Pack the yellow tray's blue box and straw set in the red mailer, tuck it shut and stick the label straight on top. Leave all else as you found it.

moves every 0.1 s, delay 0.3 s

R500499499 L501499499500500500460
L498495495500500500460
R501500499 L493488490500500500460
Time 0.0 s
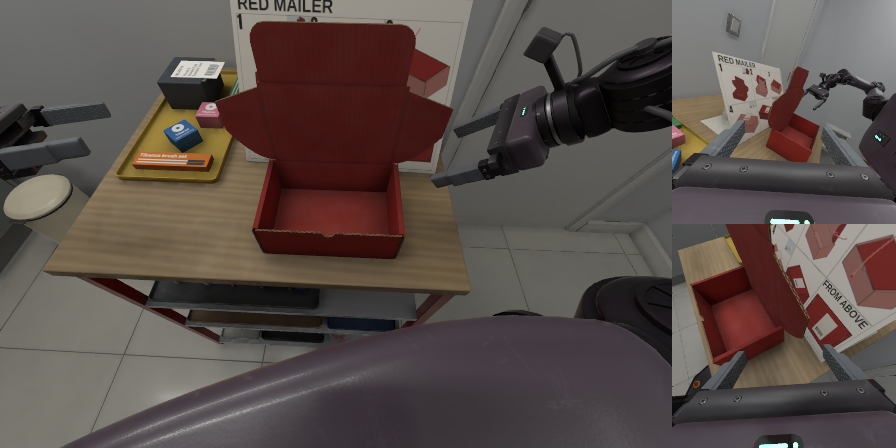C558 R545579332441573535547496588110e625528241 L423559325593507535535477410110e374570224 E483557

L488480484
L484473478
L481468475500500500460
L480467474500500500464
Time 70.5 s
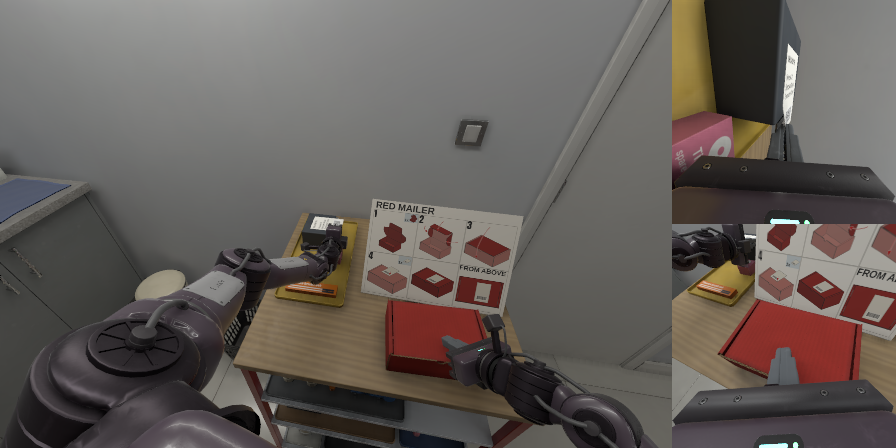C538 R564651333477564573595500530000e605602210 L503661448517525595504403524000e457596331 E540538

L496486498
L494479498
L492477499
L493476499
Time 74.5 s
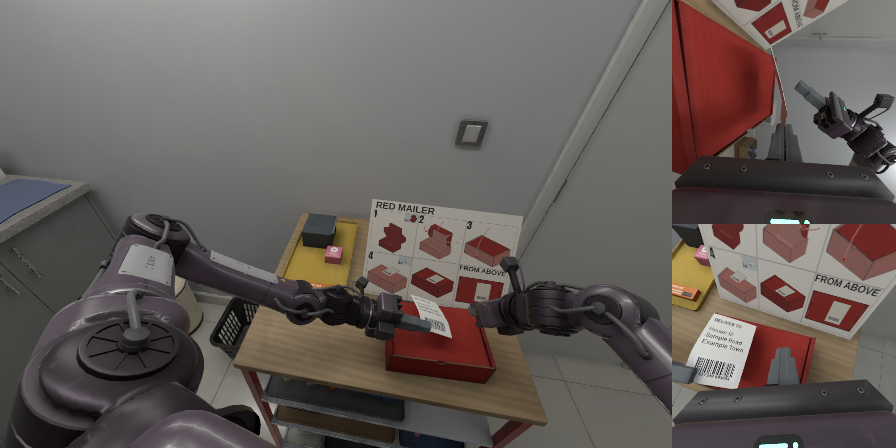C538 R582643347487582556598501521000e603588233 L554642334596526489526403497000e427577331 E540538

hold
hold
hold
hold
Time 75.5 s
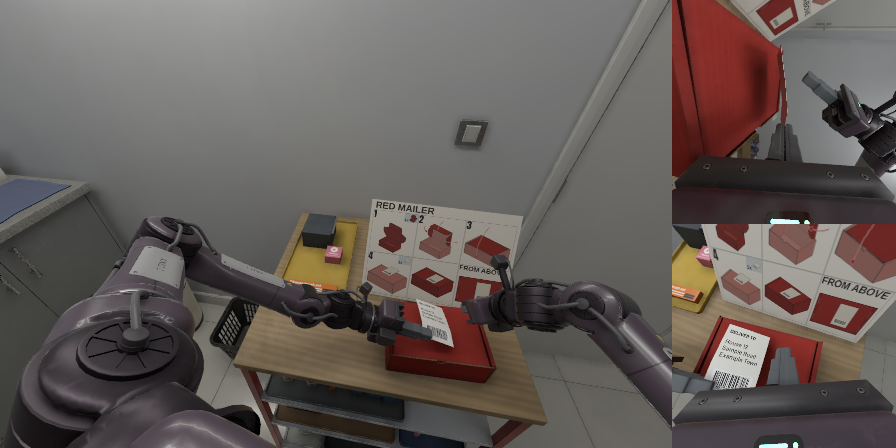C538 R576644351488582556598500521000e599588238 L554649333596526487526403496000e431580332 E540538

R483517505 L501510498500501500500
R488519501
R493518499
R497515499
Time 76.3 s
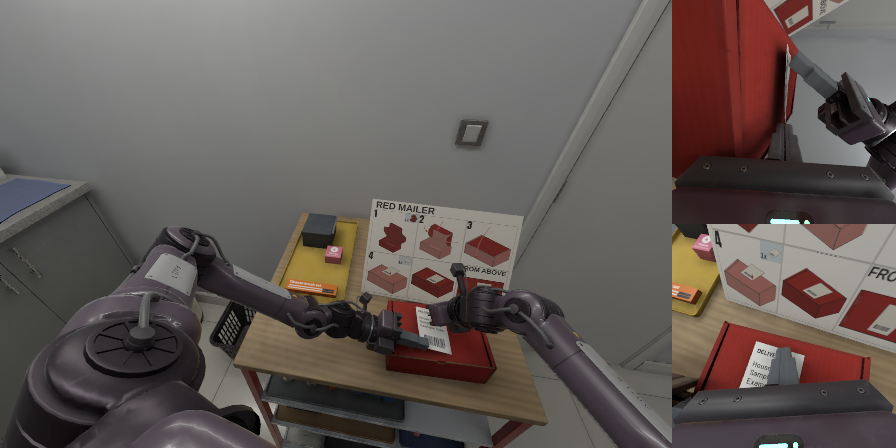C538 R565658357488582556598500521000e590593244 L555657333596526486526403496000e434584331 E540538

L500496497
hold
hold
hold
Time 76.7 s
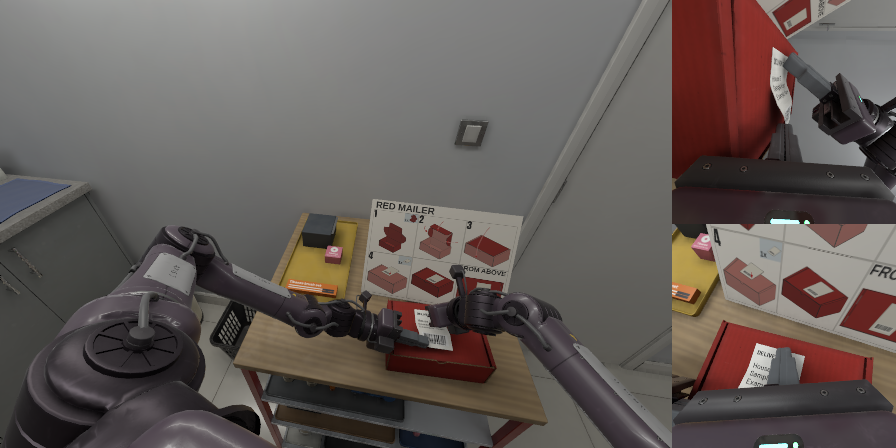C538 R565658357488582557598500521000e590593244 L555656334596526487526404496000e433584331 E540538

hold
L499499500
L490499501
L480498503
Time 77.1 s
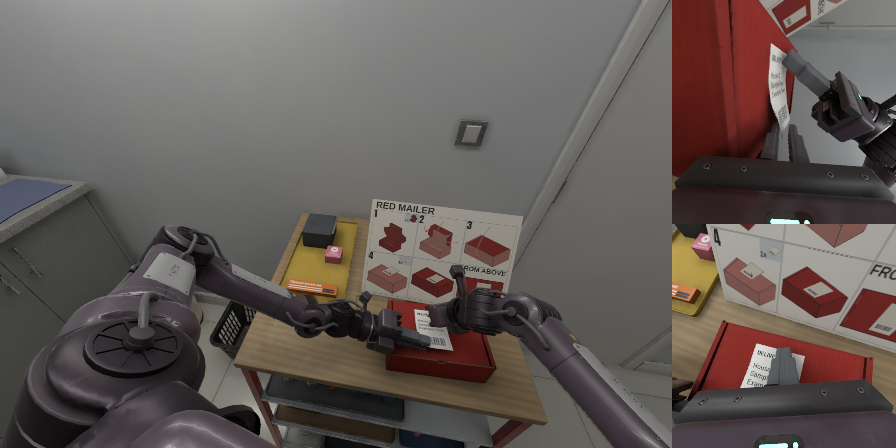C538 R565658357488582557598500520000e591593244 L555655334596526486526403496012e434584332 E540538

L472495503
R500504498 L469491503
R500498497e497502501 L470483503
R500491495 L472474502500500500540
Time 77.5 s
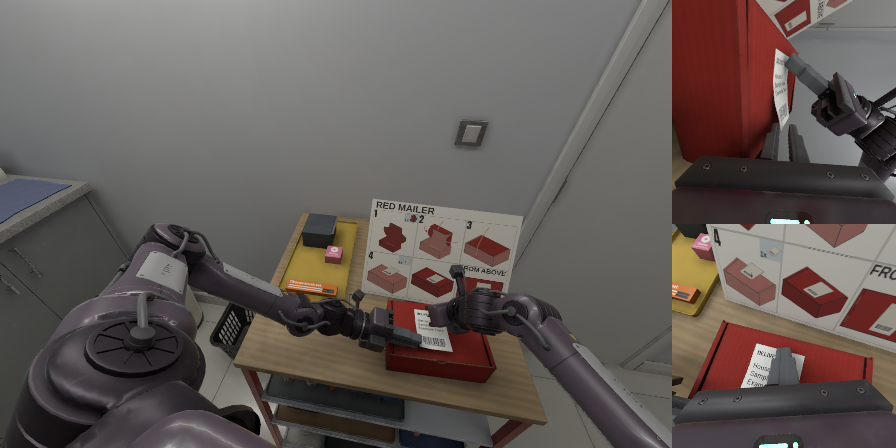C538 R565658357488582557598500520000e590593244 L547654335596526487526403496012e428580330 E540538

R498490485 L477469496500500500540
R497495475 L482466491500500500540
R498505479 L487465487500501500540
R500512491 L491467486500501500540
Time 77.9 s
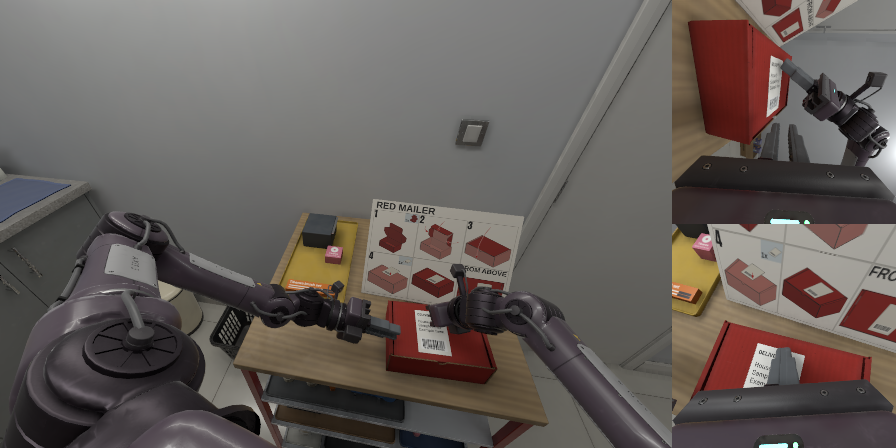C538 R564656354488582556598500520000e592594241 L534645335596526487526403497012e416570325 E540538

R500510499 L494473489500500499540
R500503500 L495479492500500499540
R500497499 L497489496500500500528
R500491496
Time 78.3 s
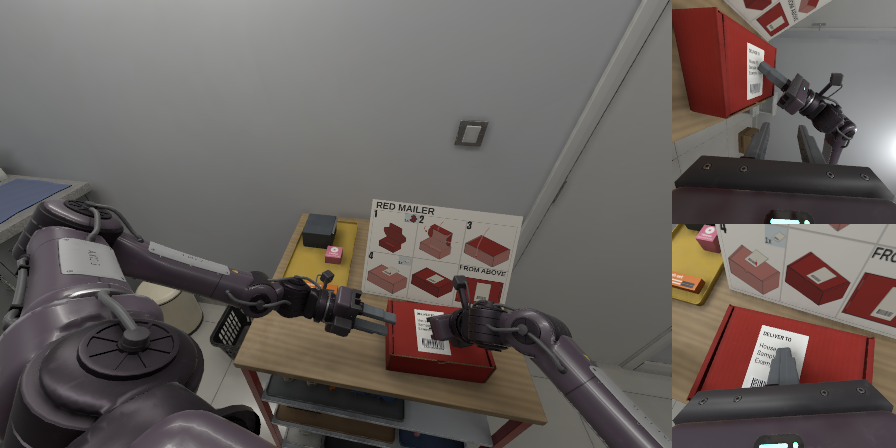C538 R564659350488582557598500520000e594596238 L530631331596526487526403496052e408562320 E540538

R498490487
R497495476
R498505480 L500498496
R500512491
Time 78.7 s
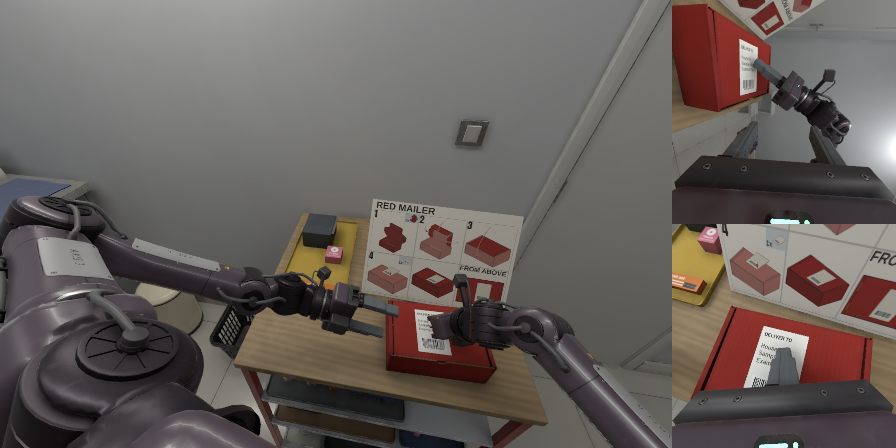C538 R564657347489582556598500520000e596596235 L529628329596526487526403497080e406560317 E540538

R499510498
R499503500
R499497499
R499490497
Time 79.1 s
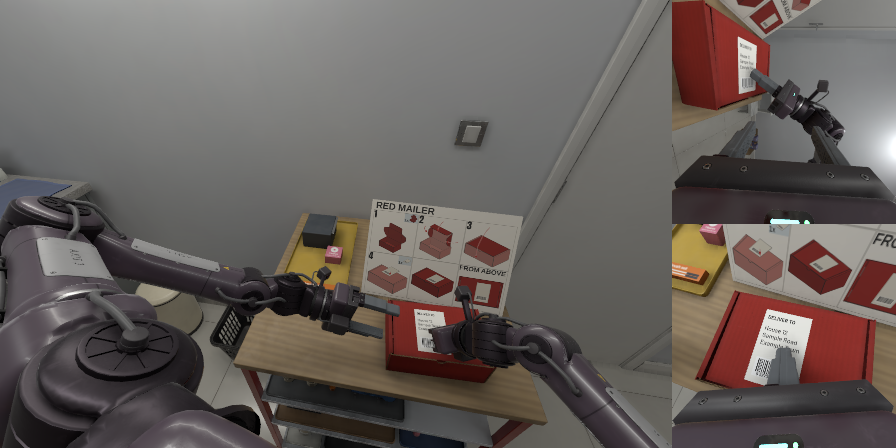C538 R563659343488582557598500520000e598598233 L529628330596526487526403496080e406560318 E540538

R498489487
R497496476
R498506480
R500512491
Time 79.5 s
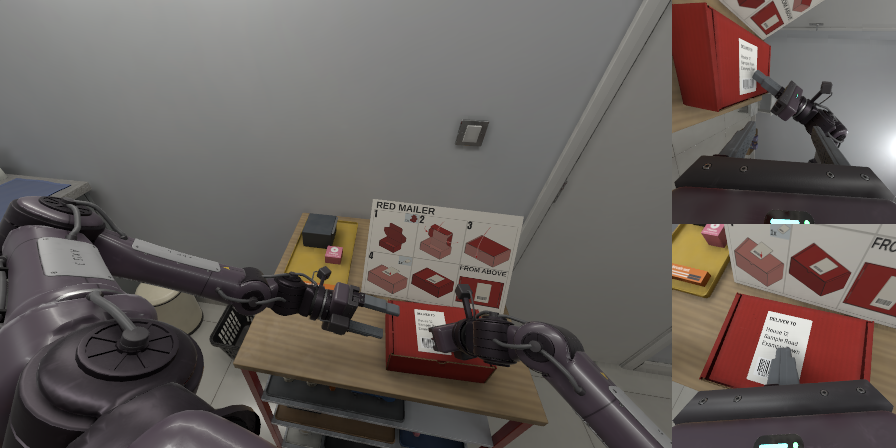C538 R563657340488582556598500520000e599597230 L529628329596526487526403497080e406560317 E540538

R500510498
R500501500
R500491499
R501479497500500500540
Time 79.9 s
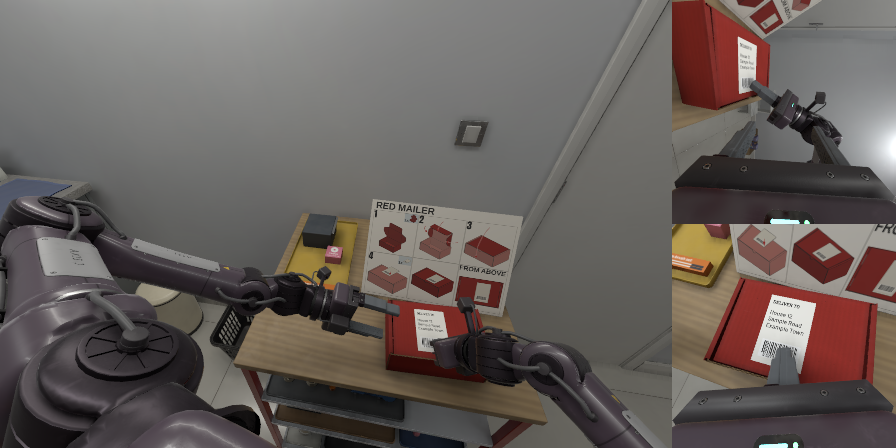C538 R562659336488582556598500520000e600599227 L529628330596526487526403496080e406560318 E540538

R507467489500500500540
R513463480500500500540
R518462474500500500540e515490484
R520464473500500500540
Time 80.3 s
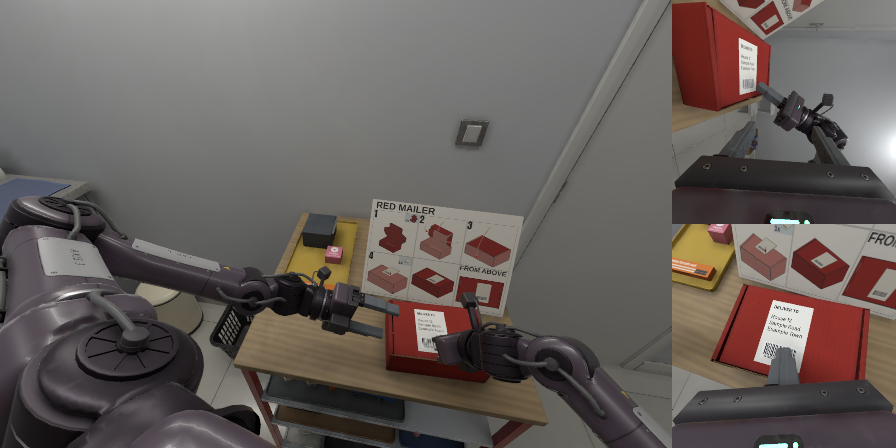C538 R563651334488582556598500520000e603596225 L529628329596526487526403497080e406560317 E540538

R516472478500500500540
R511481485500500500540
R506489491499500500531
R503494496
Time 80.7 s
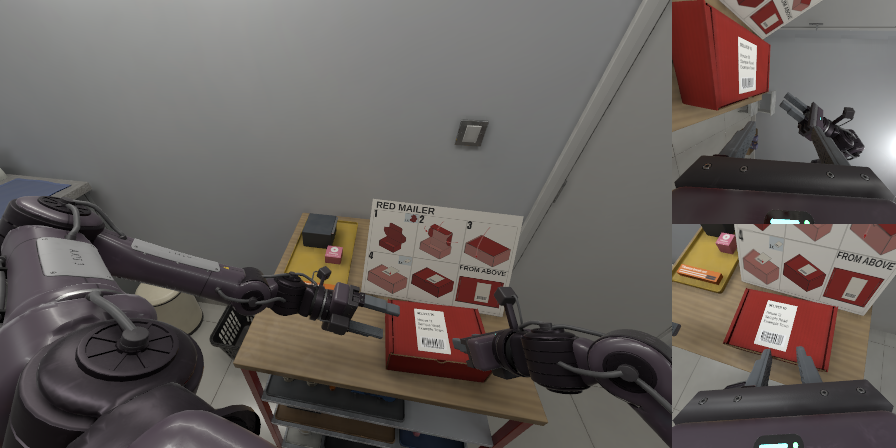C538 R571637324489582557598499520049e609592218 L529628330596526487526403496080e406560318 E540538

hold
R500499498
hold
hold
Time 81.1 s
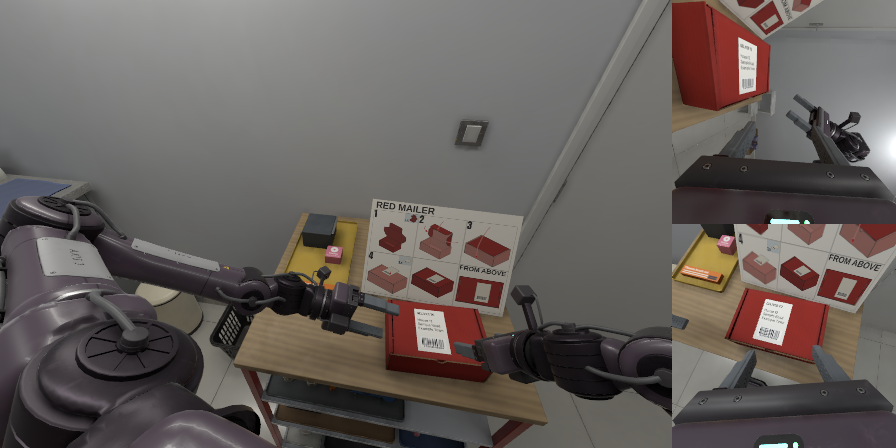C538 R572634322489582556598500520080e611590216 L529628330596526487526403497080e406560318 E540538

hold
hold
hold
L500500499
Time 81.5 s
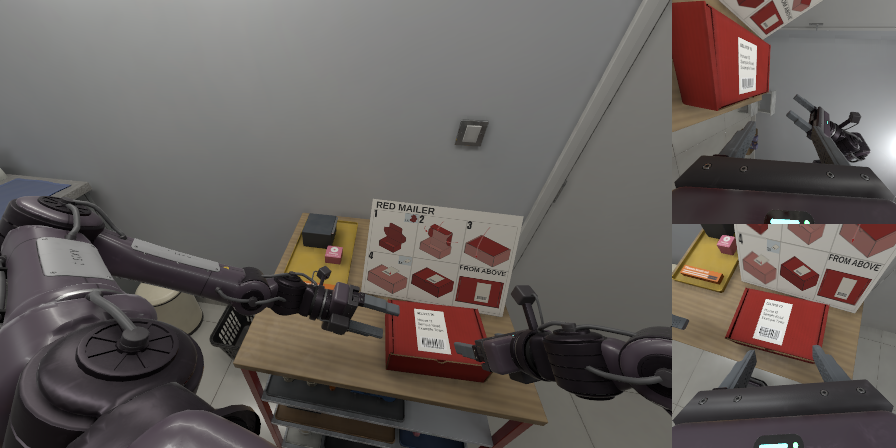C538 R572634322489582556598500520080e611590216 L529628329596526487526403496080e406560318 E540538

hold
L500499499
L500499499
hold
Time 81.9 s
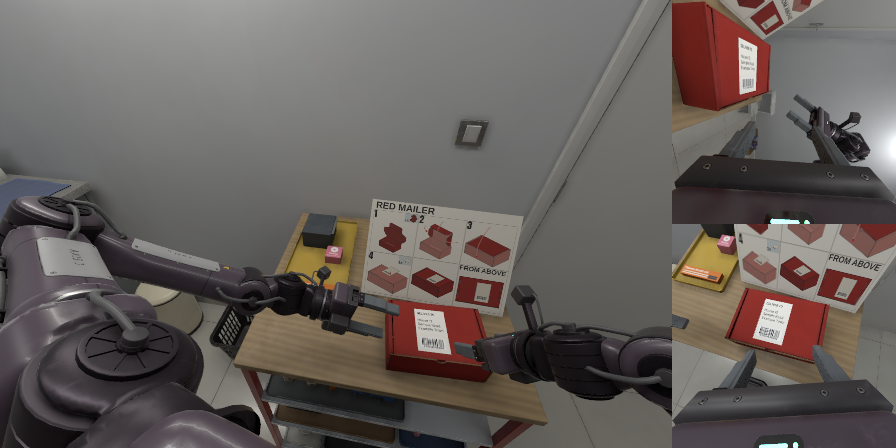C538 R572634322489582556598500520080e611590216 L529628330596526487526403496080e406560318 E540538

hold
hold
hold
hold
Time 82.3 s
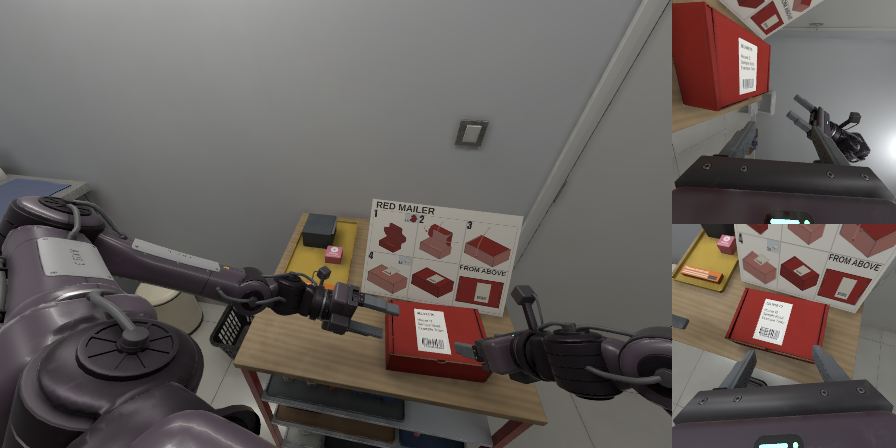C538 R572634322489582556598500520080e611590216 L529628330596526487526403497080e406560318 E540538

done
